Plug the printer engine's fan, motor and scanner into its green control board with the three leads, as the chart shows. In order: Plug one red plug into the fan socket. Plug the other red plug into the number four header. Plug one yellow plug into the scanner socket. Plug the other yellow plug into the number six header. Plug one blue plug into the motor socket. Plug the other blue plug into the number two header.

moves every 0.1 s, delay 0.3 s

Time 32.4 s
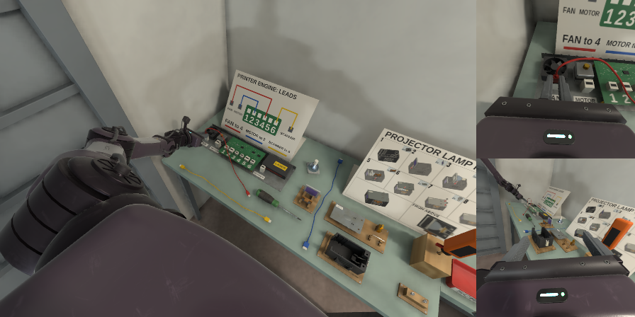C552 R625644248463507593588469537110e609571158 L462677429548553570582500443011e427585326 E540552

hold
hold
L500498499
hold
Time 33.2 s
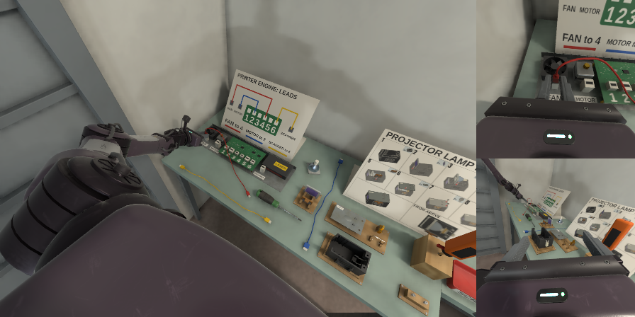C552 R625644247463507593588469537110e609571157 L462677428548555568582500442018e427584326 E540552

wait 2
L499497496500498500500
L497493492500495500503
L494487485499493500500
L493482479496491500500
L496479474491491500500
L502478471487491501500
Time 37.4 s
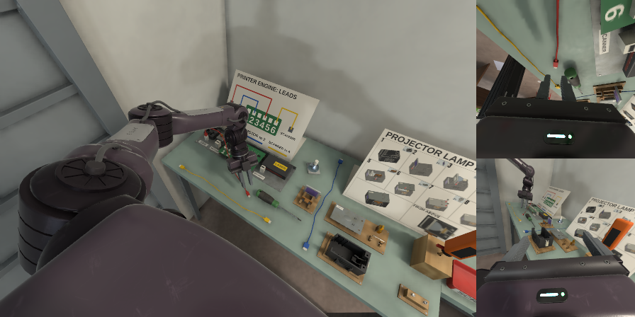C552 R625644247463507593588469537110e609571157 L513673353522586454591500542021e452580338 E540552

L499504498500499500500
L500509497
L500516496500499500500e509502500
L501521495500499500500e512504500
L500520497500499500500
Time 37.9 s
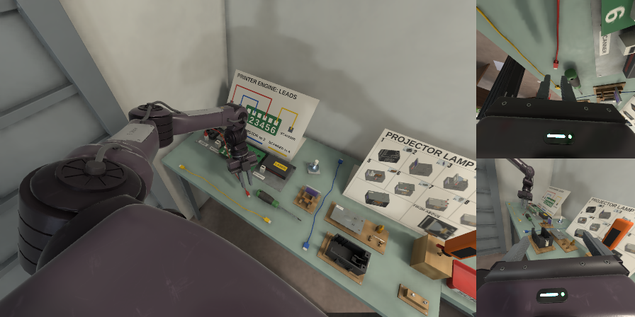C552 R625644247463507593588469537110e609571157 L513675352522586454590500543021e452581338 E540552

L500517497500499500500
L499511498
L499506499
hold
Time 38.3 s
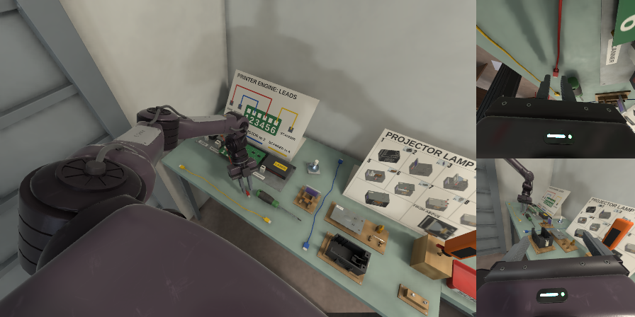C552 R625644247463507593588469537110e609571157 L514683351522586454590500544021e456583337 E540552

hold
L499499499500500500479
hold
hold
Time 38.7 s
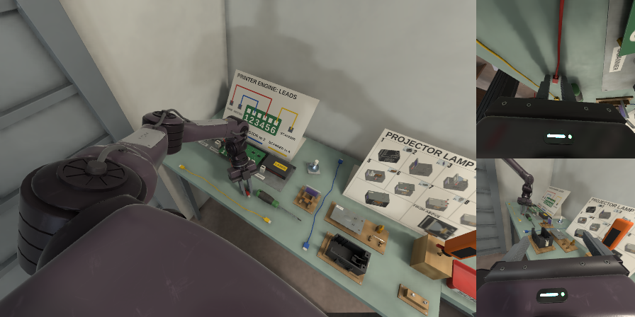C552 R625644247463507593588469537110e609571157 L514686351522586454590500544021e457584337 E540552

hold
hold
hold
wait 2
L499496500502501499500
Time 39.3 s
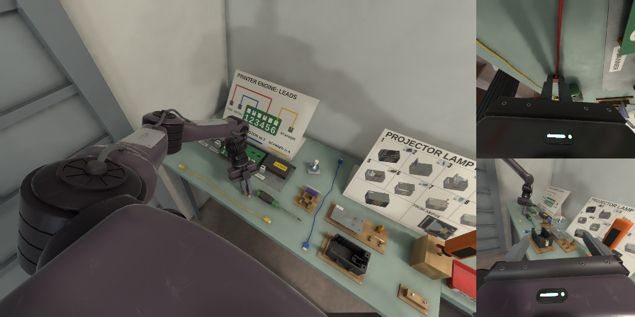C552 R625644247463507593588469537110e609571157 L514686351522586454590500544011e457584337 E540552

L499491501504502499500
L498484502508504499500
L498479503511506499500
L497480506514507499500
L496484510515507498500
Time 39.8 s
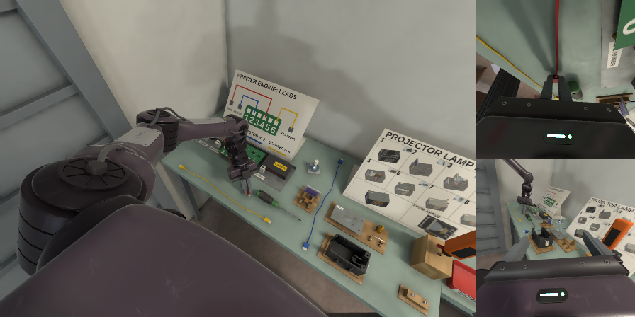C552 R624644247463507593588469537110e608571156 L513682351522588459591497541011e452582337 E540552

L496489514515508498500
L495494516516508498500
L495497517516508499500
L495497516516508499500
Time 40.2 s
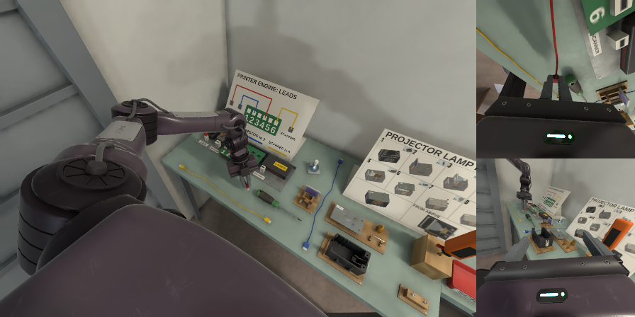C552 R625644247463507593588469537110e609571157 L512675356520595477595487529011e442576338 E540552

L495496517516508498500
L494496517516508498500
L495496517517508498500
L496496517517508498500
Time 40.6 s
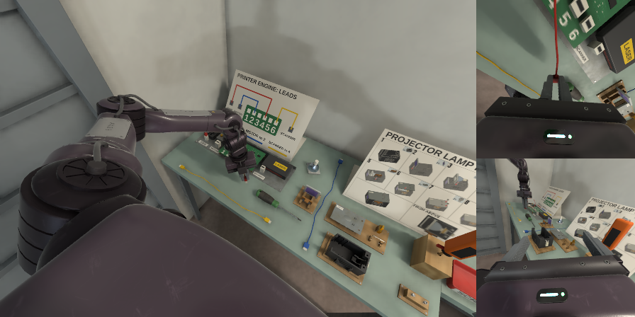C552 R625644247463507593588469537110e609571157 L510674363520598498597481513011e436573336 E540552

L495496517516508498500
L495495517516508499500
L496495517517509499500
L496494516516509498500
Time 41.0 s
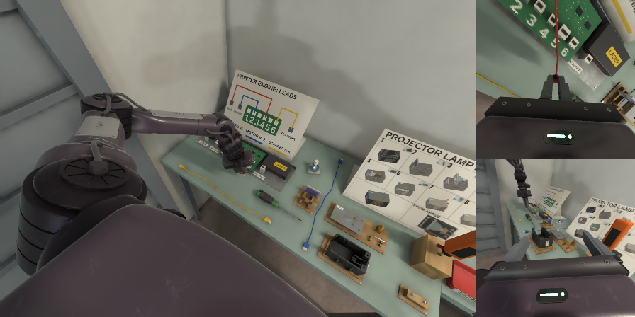C552 R625644247463507593588469537110e609571157 L509672371523595519597477495011e430571334 E540552

L495494516516508498500
L496494516517508498500
L496494516517508498500
L497494516516508498500
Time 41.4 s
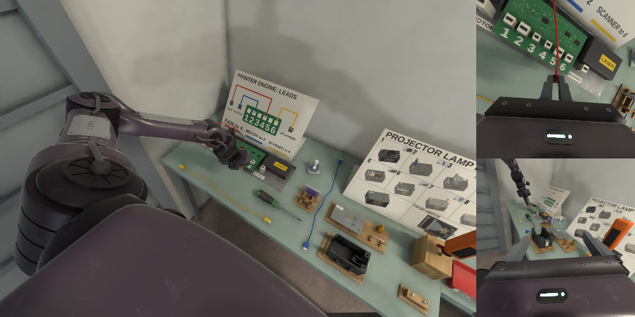C552 R625644247463507593588469537110e609571157 L507670379528588539595479477011e425568332 E540552

L496494516516508498500
L496494516516508498500
L497495516517508498500
L499496515517508498500
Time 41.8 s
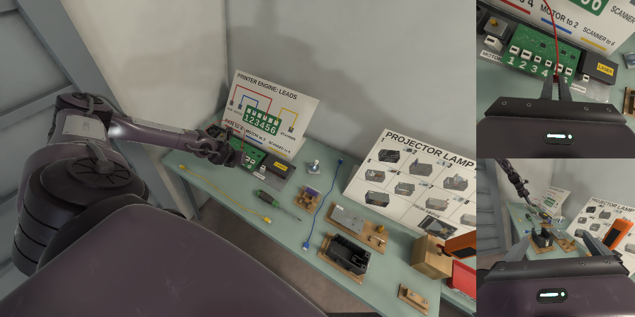C552 R625644247463507593588469537110e609571157 L506668386536575555591485461011e422568330 E540552

L501500515515508498500
L504505513513507498500
L505506510511505499500
L504505505507503500500
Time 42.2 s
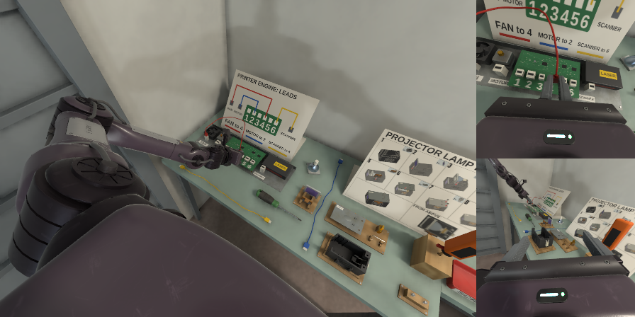C552 R625644248463507593588469537110e609571157 L505667393545560566585494448011e422571330 E540552

L502502502
L500500500501501499500
hold
L499499499500500500500
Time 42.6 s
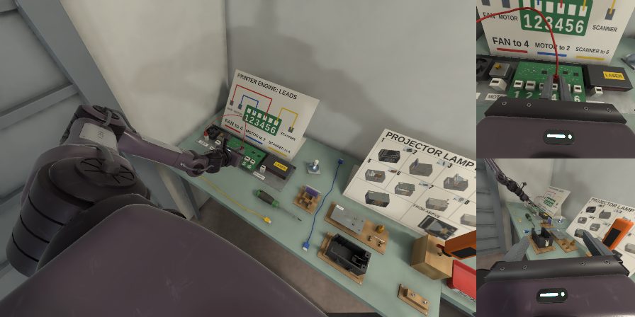C552 R625644247463507593588469537110e609571157 L507669396549552570582500443011e426575330 E540552

hold
hold
L499502500
L499506500
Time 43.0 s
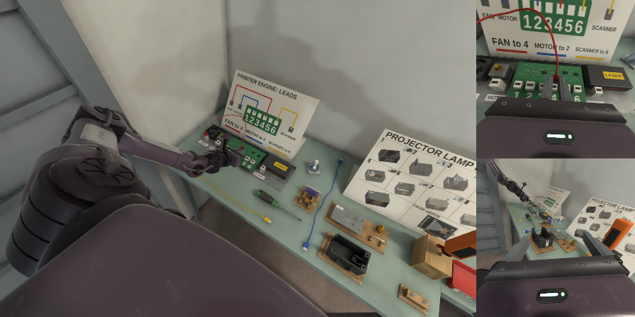C552 R625644247463507593588469537110e609571157 L507669396549552570582500443011e426575330 E540552

L499509499
L499511499
L499510499
L500509499
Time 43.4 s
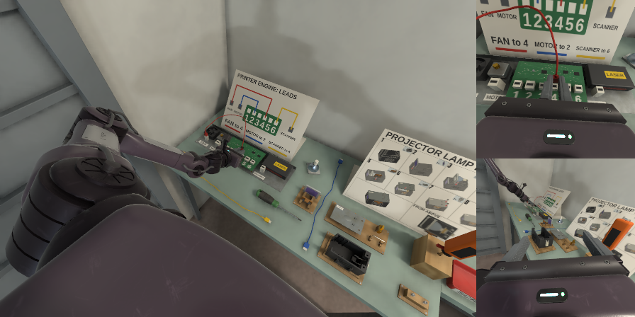C552 R625644247463507593588469537110e609571157 L507671396549552570582500442011e427577330 E540552

L499508500
L499508499e507504502
L499510499
L499513500
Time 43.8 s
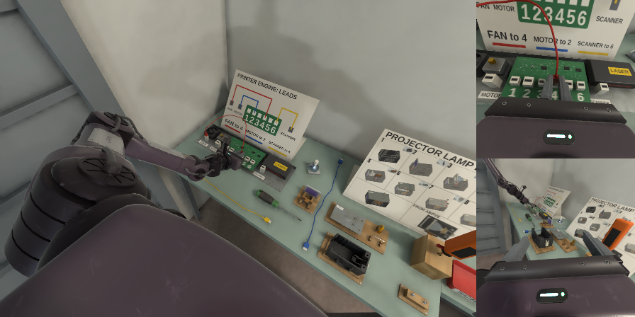C552 R625644248463507593588469537110e609571157 L507675397549551570582500443011e429580330 E540552

L499513500
L499510500
hold
hold
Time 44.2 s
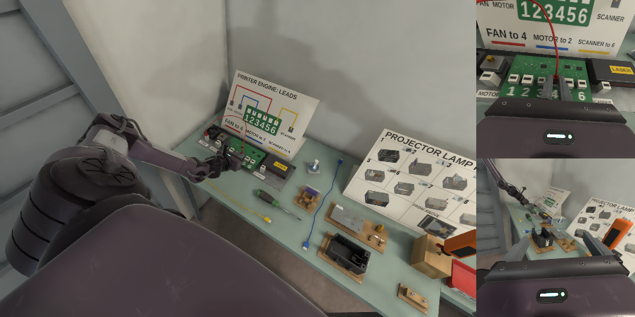C552 R625644248463507593588469537110e609571158 L508677398550550571582500443011e431581331 E540552

L499506499
L499501499498500502510
L499500499498500501507
hold
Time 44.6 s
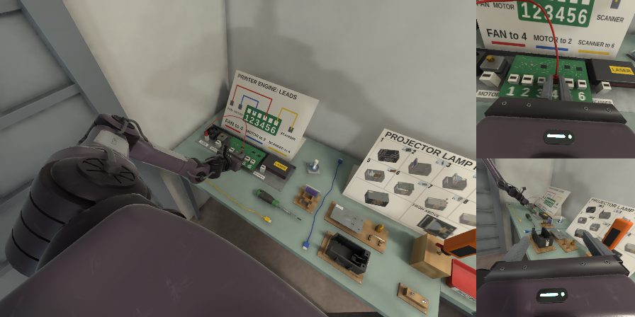C552 R625644248463507593588469537110e609571158 L507677398550550571582500443011e431581331 E540552

hold
hold
hold
hold
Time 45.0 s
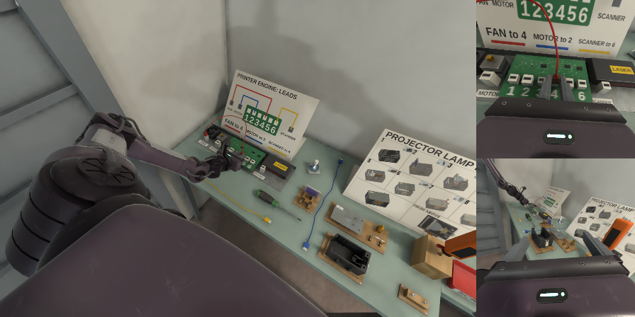C552 R625644248463507593588469537110e609571157 L507677396549552570582500443021e430580330 E540552

hold
L497497496
L494494492500500500506
L491489486498499500500
L490484480496497499500
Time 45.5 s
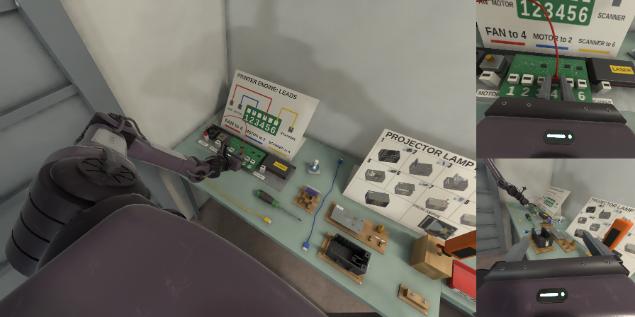C552 R625644247463507593588469537110e609571157 L507676396549552570582500443018e429580330 E540552

L492480476492494499500
L495479473488492498500
L499482474486490497500
L502489475485489498500
